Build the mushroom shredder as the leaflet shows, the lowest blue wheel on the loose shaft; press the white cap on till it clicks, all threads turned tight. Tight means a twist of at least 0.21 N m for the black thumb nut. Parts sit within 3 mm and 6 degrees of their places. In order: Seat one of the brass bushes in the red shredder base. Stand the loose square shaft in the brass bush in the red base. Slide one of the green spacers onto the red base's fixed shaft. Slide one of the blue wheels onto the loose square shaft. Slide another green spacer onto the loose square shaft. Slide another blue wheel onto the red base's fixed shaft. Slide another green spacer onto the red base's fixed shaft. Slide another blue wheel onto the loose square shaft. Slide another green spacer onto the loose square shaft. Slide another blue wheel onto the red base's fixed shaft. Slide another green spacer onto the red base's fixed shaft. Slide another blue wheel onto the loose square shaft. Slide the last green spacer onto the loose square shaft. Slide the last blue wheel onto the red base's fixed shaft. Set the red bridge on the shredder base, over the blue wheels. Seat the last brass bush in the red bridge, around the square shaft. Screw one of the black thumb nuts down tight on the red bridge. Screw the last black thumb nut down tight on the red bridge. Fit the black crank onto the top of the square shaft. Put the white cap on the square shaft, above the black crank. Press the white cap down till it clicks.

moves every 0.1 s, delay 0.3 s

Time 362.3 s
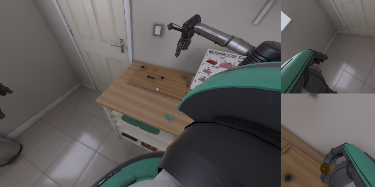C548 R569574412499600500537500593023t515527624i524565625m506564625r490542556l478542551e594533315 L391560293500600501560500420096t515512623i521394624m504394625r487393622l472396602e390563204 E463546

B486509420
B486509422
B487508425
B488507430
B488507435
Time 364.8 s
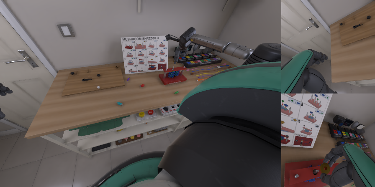C548 R570588411500600500537500593023t515527624i524565625m506564625r490542556l478542551e597534311 L391560293500600501560501420096t515512623i521394624m504394625r487393622l472396602e390563206 E463546

hold
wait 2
R500501501500501499500
R499503501
R498505501
R499505500
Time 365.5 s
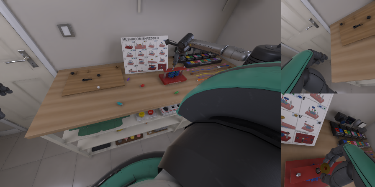C548 R570593411500600500537500593023t515527624i524565625m506564625r490542556l478542551e597534311 L391560293500600501560501420096t515512623i521394624m504394625r487393622l472396602e390563206 E463546

R500505500
R500505500
R500505500
R501505500
R501505500
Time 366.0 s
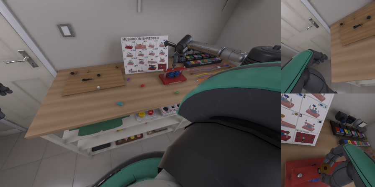C548 R569595411500600500537500593023t515527624i524565625m506564625r490542556l478542551e596536312 L391560293500600501560501420096t515512623i521394624m504394625r487393622l472396602e390563206 E463546

R501505499
R501505499
R500504500
R500504500
R500504500
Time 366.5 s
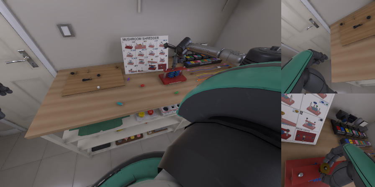C548 R569598411500600500537500593023t515527624i524565625m506564625r490542556l478542551e596536312 L391560293500600501560501420096t515512623i521394624m504394625r487393622l472396602e390563206 E463546

R500505500
R500505500
R500505500
R500500500
hold
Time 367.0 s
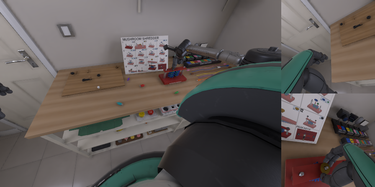C548 R570601411500600500537500593023t515527624i524565625m506564625r490542556l478542551e596537312 L391560293500600501560501420096t515512623i521394624m504394625r487393622l472396602e390563206 E463546

hold
hold
hold
Rt500509498i499495499r500501500
Rt500504499i500498499m500498499
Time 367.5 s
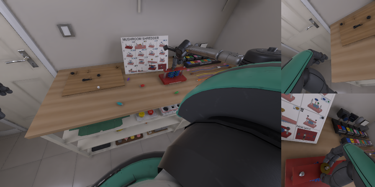C548 R570601411500600500537500593024t515526624i524566625m506564625r490543556l478542551e596537312 L391560293500600501560501420096t515512623i521394624m504394625r487393622l472396602e390563206 E463546

Rt500499500i500501500m500501500r500499500
Rt500499500r500499500
Rt500498500i500502500m500502500
Rt500498500i500502500m500503500
Rt500496500i500504500m500506500
Rt500497500i500504500m500508500r500498503l500499501
Rm500508500r500499506l501498505
Rl500498504
R500499500r500500503l501498504
R500494500r500500502l501498503
R500488500m500499501r500500502
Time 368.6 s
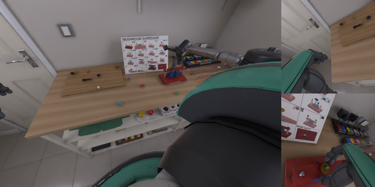C548 R570601411500600500537500593035t515521624i524571625m506572625r490540559l478541553e596537312 L391560293500600501560501420096t515512623i521394624m504394625r487393622l472396602e390563206 E463546

R500490500t500501500m500498500r500500502l500500502
Rm500497500r500500502
Rr500500502
Rl500501501
Rt500502500i500498500m500499500l500501501
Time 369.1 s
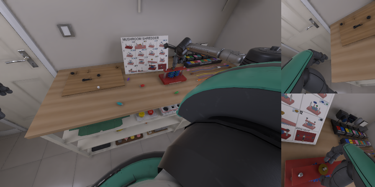C548 R570598411500600500537500593036t515521624i524572625m506574625r490540564l479538558e596536312 L391560293500600501560501420096t515512623i521394624m504394625r487393622l472396602e390563206 E463546

Rt500507500i500493500m500493500
Rt500512500i500488500m500488500
Rt500511500i500489500m500488500
Rt500504499i499498499m500499499
Rt500499500i499498500m500499500
R500501500t500499500
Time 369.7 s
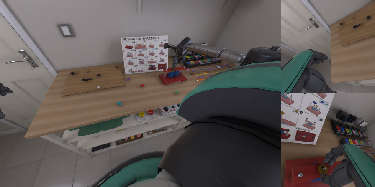C548 R570598411500600500537500593022t515528624i524565626m506565625r490540566l479539559e596536312 L391560293500600501560501420096t515512623i521394624m504394625r487393622l472396602e390563206 E463546

R500502500t500505499i500496500m500496500r500500499l500500499
R500502499t500501500i500499500m500499500r499500500l501500500
R500503499t500501500i500499500
R500506500t500503499i500497499m500498499r500500499l501500500
R500509499501500497500t501506498i499496498m500497499r500500497l500500498
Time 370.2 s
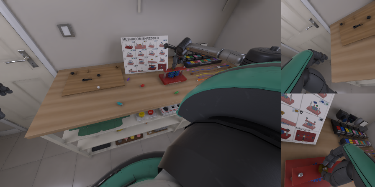C548 R570598411500600500537500593011t515533624i523559626m506560625r490540566l479539559e596537312 L391560293500600501560501420096t515512623i521394624m504394625r487393622l472396602e390563206 E463546

R499511498501500493500t501507498i499495498m500497499
R499513499497500493500t501507498r500500497l500500497
R500515501493500496500r500500497
R501516500496500496500l501501498
R501517498501500494500r500500497l501501498
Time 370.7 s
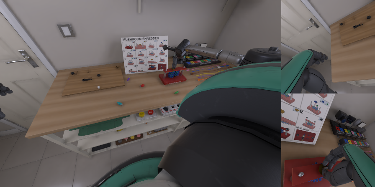C548 R570599412505600502537496593006t515536623i524559625m506556624r490540563l479539557e596537313 L391560293500600501560501420096t515512623i521394624m504394625r487393622l472396602e390563207 E463546

R502517498504500496500
R503518498506499500500r500501497l500500498
R505518499503499504500
R506518500499500507500r500501498l500501498
R505518502495500506500
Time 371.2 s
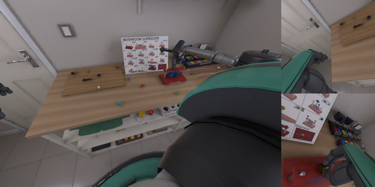C548 R569600412512599504537492592005t515537623i524559625m506555623r490540559l479540554e595539314 L391560293500600501560501420096t515512623i521394624m504394625r487393622l472396602e390563207 E463546

R503517503491500503500
R502518502490500498500r500501499l500501499
R500518502492500494500
R500519500497500494500
R501519498502500497500r499502499
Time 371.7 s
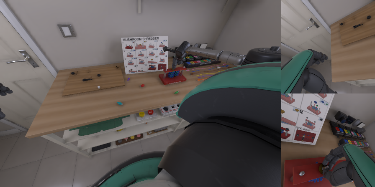C548 R570601412502600503537496593004t515538622i524560625m506555623r490541557l478541552e596537313 L391560293500600501560501420096t515512623i521394624m504394625r487393622l472396602e390563208 E463546

R502519498502500499500
hold
hold
R503516501497499501500i499494499
R503513501496499503500t500501500i500497499
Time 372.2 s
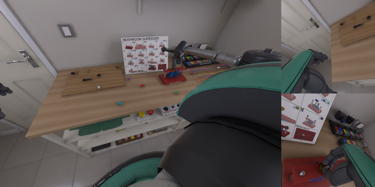C548 R570601412507600503538494593004t515539622i524560626m506555623r490543556l478542551e596539314 L391560293500600501560501420096t515512623i521394624m504394625r487393622l472396602e390563208 E463546

R503511501496500504500t500499500i500501500
R502509500496500504500i500502500m500501500
R501508500t500499500i500503500m500503500
Rt500498500i500504500m500504500
Rt500495500i500508500m500506500
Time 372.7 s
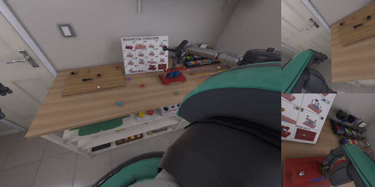C548 R570601412503600501537498593004t515538622i524560625m506555623r490543556l478542551e596538313 L391560293500600501560501420096t515512623i521394624m504394625r487393622l472396602e390563207 E463546

Rt501487502i500512501m500510501r500499502l500500503
Rt501483503i500513502m500511502r500498506l501498505
Rt501480504i500506501m500512503r500498504l501497506
R500506499t501481503i500499500m500504501r500499506l500499503
R499494499t500489500i500502499m500508501r500499505l500500502
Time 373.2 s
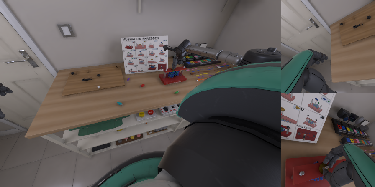C548 R570601411501600499537501593013t515536621i524567625m506561623r490543556l478542551e596538313 L391560293500600501560501420096t515512623i521394624m504394625r487393622l472396602e390563207 E463546

R498481499500499501500t500498500i500504500m500510502l500500502
R485478495501495501500t500502500m500507501
R468487488500491500500i500502500m500501500r500500501
R456498484500488500500l501500501
R451507483500486500500
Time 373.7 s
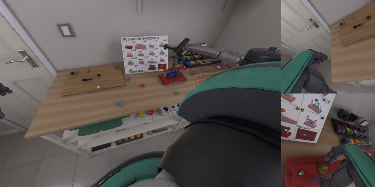C548 R569598411501600499537501593045t515515624i524574625m506575625r490540565l478540558e596536312 L391560293500600501560500420096t515512623i521394624m504394625r487393622l472396602e390563206 E463546

R451512483500486500500
R453513483500486500500
R458511485500488501500l500499501
R465509487500490501500
R478505492500493500500
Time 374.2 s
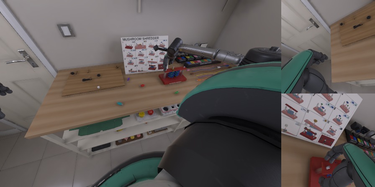C548 R547598403501600499515501599044t515517625i524576625m506576625r490540566l479540559e596537312 L391560293500600501560501420096t515512623i521394624m504394625r487393622l472396602e390563206 E463546

hold
R499500500
R501500500
hold
hold
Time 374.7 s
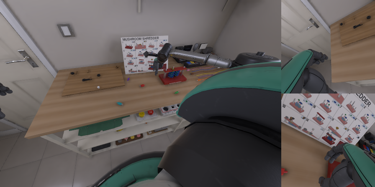C548 R532602397501600499500501600044t515517625i524576625m506576625r490540566l478539560e593542314 L391560293500600501560501420096t515512623i521394624m504394625r487393622l472396602e390563206 E463546

B500500502
B502499510
B505497524
B508495538
B511493551
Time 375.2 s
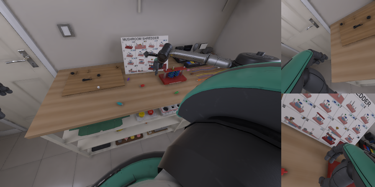C548 R532602397501600499500501600044t515517625i524576625m506576625r490540566l478539560e593542314 L391560293500600501560501420096t515512623i521394624m504394625r487393622l472396602e390563206 E463546

B513492561
B515491568
B516491572
B516492572
B514492569
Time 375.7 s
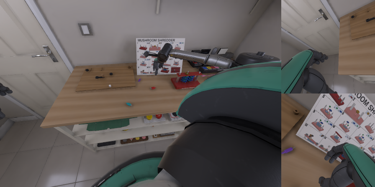C548 R532602397501600499500501600044t515517625i524576625m506576625r490540566l478539560e593541314 L391560293500600501560501420096t515512623i521394624m504394625r487393622l472396602e389563206 E463546

B513492563
B511493554
B509495542
B506497528
B503498513
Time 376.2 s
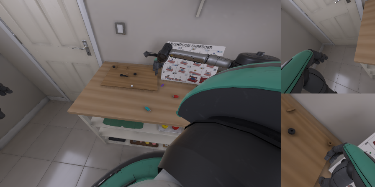C548 R532602397501600499500501600044t515517625i524576625m506576625r490540566l478539560e593542314 L391560293500600501560500420096t515512623i521394624m504394625r487393622l472396602e390563206 E463546

hold
hold
hold
hold
hold
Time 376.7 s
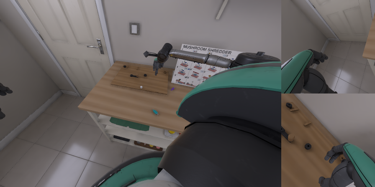C548 R532602397501600499500501600044t515517625i524576625m506576625r490540566l478539560e593542314 L391560293500600501560500420096t515512623i521394624m504394625r487393622l472396602e390563206 E463546

R492505510500498500500
R484511520500496500500
R476515530500495501500
R471517536501494501500
R470518537501494500500
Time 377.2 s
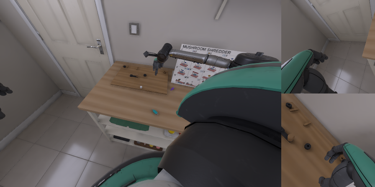C548 R531603399501600499499501600044t515517625i524576625m506576625r490540566l478539560e591543315 L391560293500600501560501420096t515512623i521394624m504394625r487393622l472396602e390563206 E463546

R473520533501494500500
R481522521501496500500
R491522510501498500500
R498513504
hold
